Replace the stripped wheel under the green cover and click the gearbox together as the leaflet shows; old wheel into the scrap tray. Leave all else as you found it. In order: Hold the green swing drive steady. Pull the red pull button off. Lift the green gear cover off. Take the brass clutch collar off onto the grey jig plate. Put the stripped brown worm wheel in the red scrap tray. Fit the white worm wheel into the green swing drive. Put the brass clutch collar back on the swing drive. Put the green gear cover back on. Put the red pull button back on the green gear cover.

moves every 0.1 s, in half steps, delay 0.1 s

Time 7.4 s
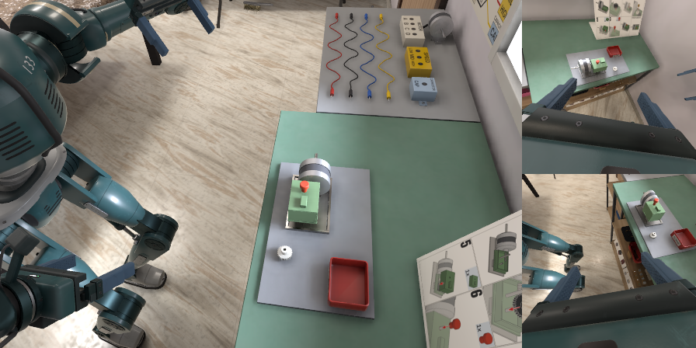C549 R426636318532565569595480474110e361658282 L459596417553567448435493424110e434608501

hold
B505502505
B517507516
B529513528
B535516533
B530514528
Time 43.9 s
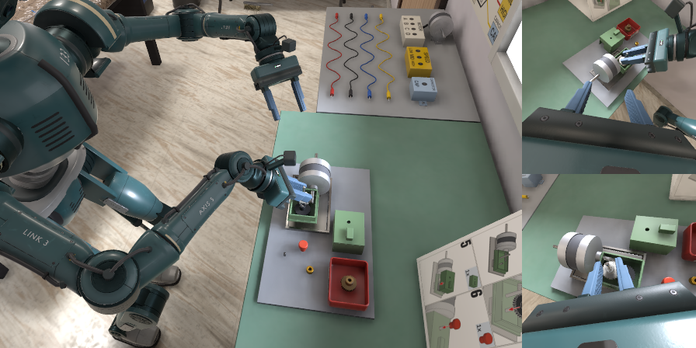C549 R517675381570568520527500404024e432635310 L509650423530570435409500458060e439633506

R488452488500502500503
R489466469
R493490439500504500500
R499512415500506500500
R501530403
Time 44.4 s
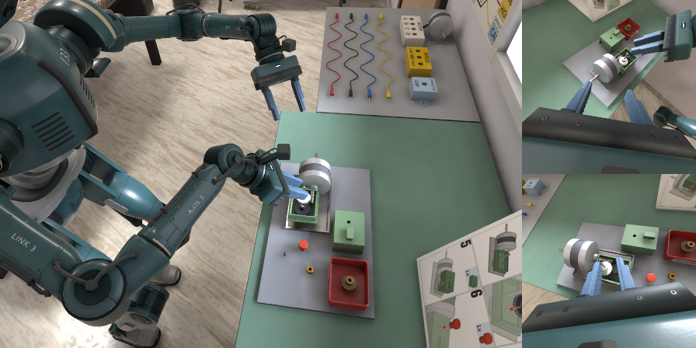C549 R514665373571568519525500403027e430631302 L509650423530570435409500458060e439633506

R502542401501504498500
R504550402501506498500
R507554410
R511560422498504499500
R510558444500506500500
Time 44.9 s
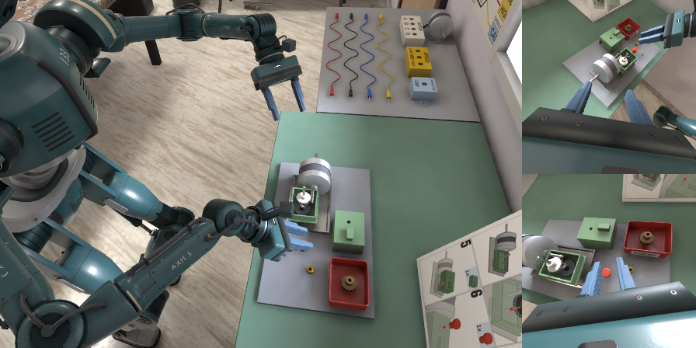C549 R515678345572567516521500402027e417634288 L509650423530570435409500458060e439633506

R511548474
R508536492
R506522502
R503512503
hold
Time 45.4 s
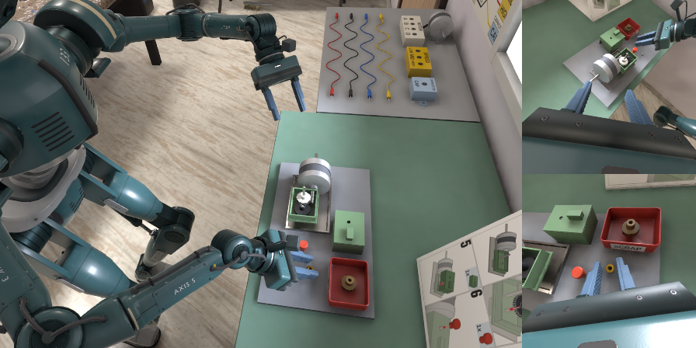C549 R517688339573567514519500402027e417637289 L509650423530570435409500458060e439633506

R500502500
hold
hold
R500498500500500500473
hold
hold
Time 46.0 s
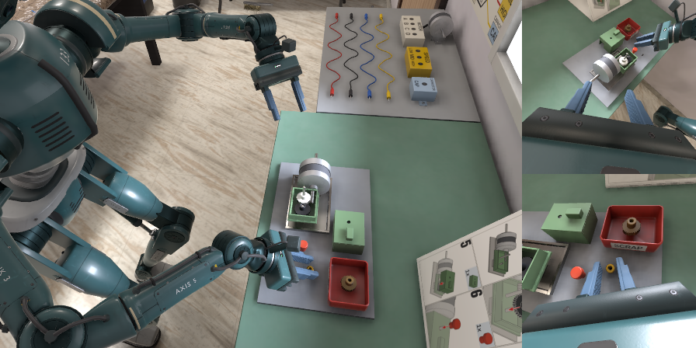C549 R517689340573567514519500402022e417638290 L509650423530570435409500458060e439633506

R500500500
hold
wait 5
R500478504
R499454513500498500500
R500438537500496500500
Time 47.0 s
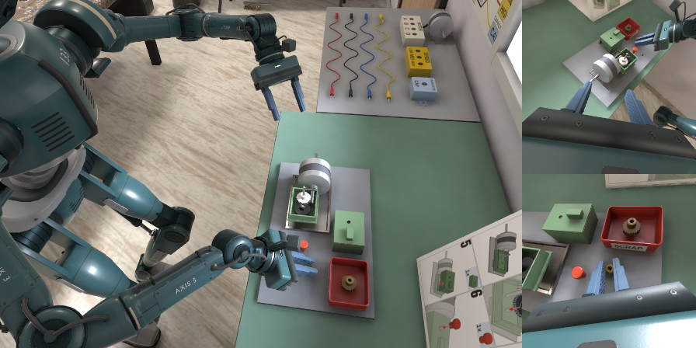C549 R517687340573567514519500402015e417637289 L509651423530570435409500458060e439633506

R501434565500496500500
R501436587500496500500
R499442597500496500500
R498450599500494500500
R498458599500494500500
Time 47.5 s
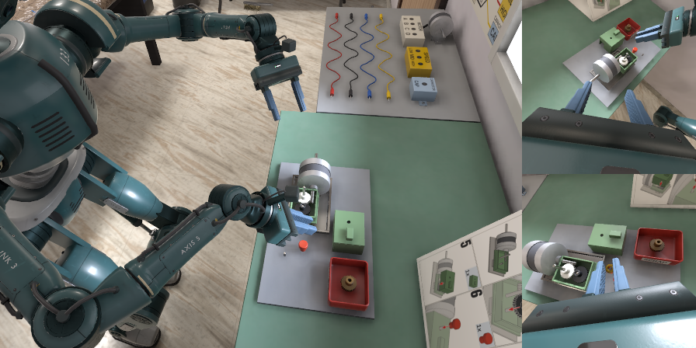C549 R517670358572567517522500403015e425632295 L509650423530570435409500458060e439633506

R499468591500496500500
R498478577500496500500
R498494547500496500500
R500508522
R500516504
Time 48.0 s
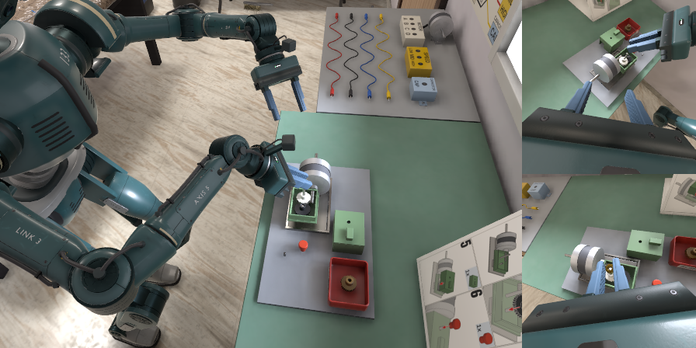C549 R517663380571567520527500404015e434630309 L509650423530570435409500458060e439633506

R500516500
R500516500
R500514500
R500508500
hold
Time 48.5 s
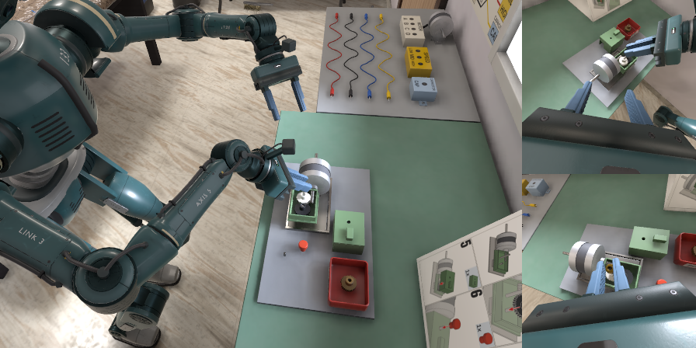C549 R517667380571567520527500404015e433632309 L509650423530570435409500458060e439633506

hold
R500514500
R500528500
R499528502e492522503
R499518502
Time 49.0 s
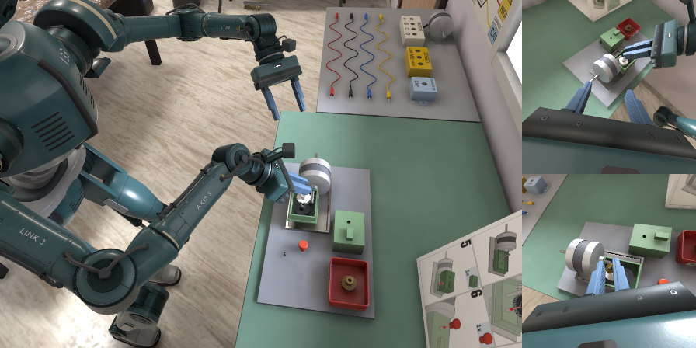C549 R517671380571567520527500404015e432635309 L509650423530570435409500458060e439633506

R498510499
R498504499
hold
hold
R500500500500500500511
hold
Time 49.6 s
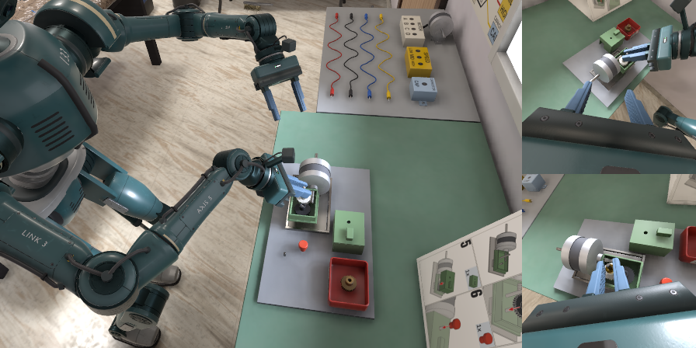C549 R517673380571567520527500404015e432635310 L509651423530570435409500458060e439633506

hold
hold
R496488498
R493470497
R495458491500504500511
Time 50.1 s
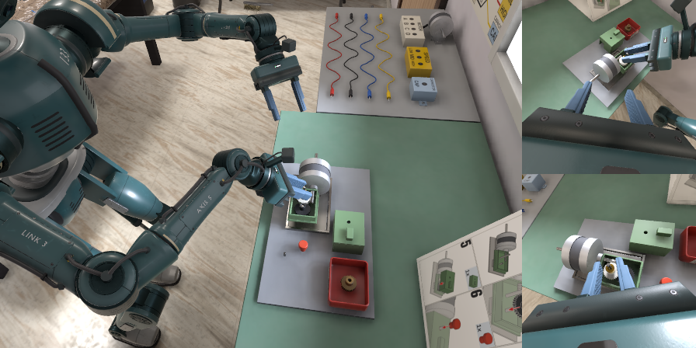C549 R516672380571567520527500404026e432635309 L509651423530570435409500458060e439633506

R502460486500510500500
R521472465500520500500
R545490443500528500500
R565506427500532500500
R573518424500534500500
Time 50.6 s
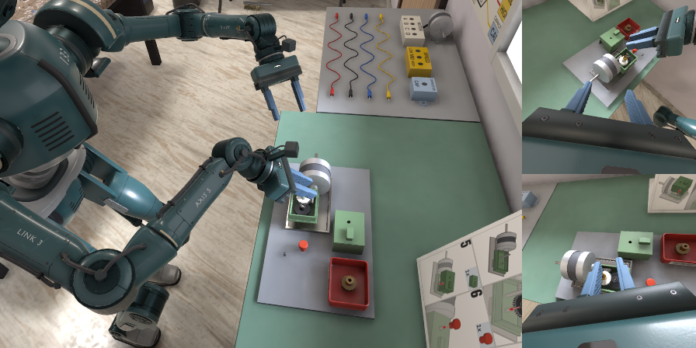C549 R520664373574567510513500401026e433631309 L509650423530570435409500458060e439633506

R571530428498534499500
R565542436498532499500
R549548455500524500500
R528542479500514500500
R512534492
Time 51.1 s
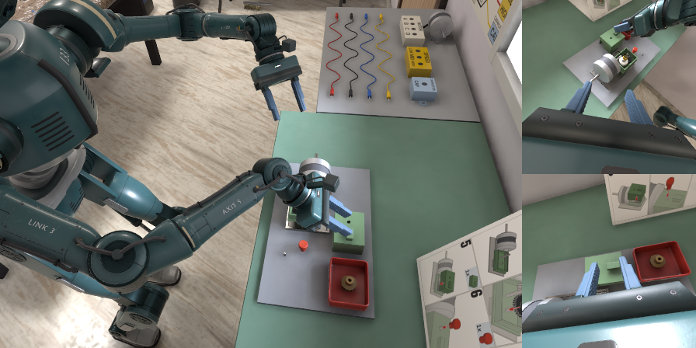C549 R538672355573567489485500401037e437632318 L509651423530570435409500458060e439633506

R505524498
R502514501
R501504503
hold
R500500500
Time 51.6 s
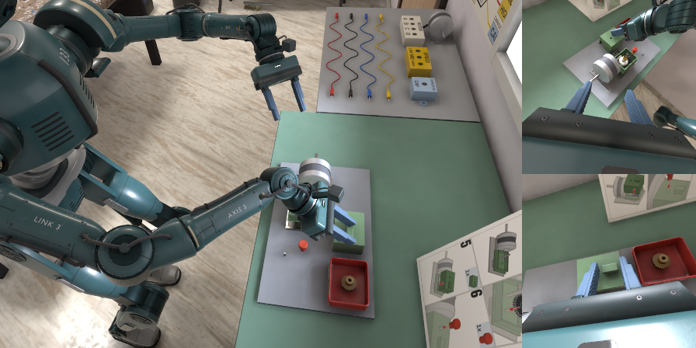C549 R540678354573567487482500402037e437634321 L509650423530570435409500458060e439633506

hold
R500500500500500500463
hold
hold
hold
hold
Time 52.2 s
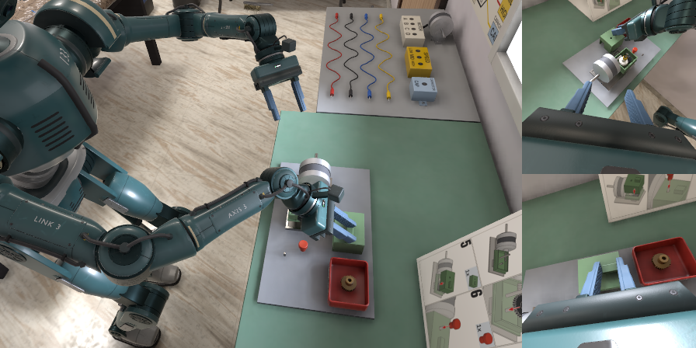C549 R540678354573567487482500402026e437634321 L509650423530570435409500458060e439633506

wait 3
R500480500
R497456503
R482432512
R465420522
R450420531
